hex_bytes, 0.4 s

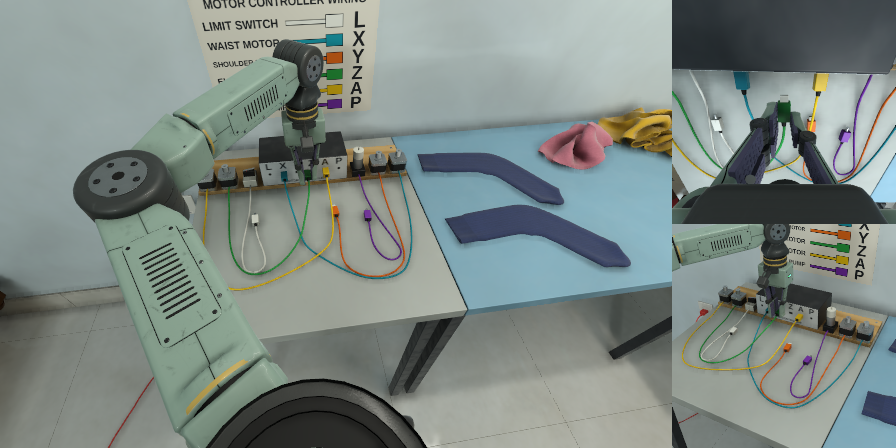R -66 491 588, 0 100 -1, 99 0 16, 15. Camera 582, 0 75 66, 100 0 0

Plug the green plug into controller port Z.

8C188E90D7FD7FD82AFFE
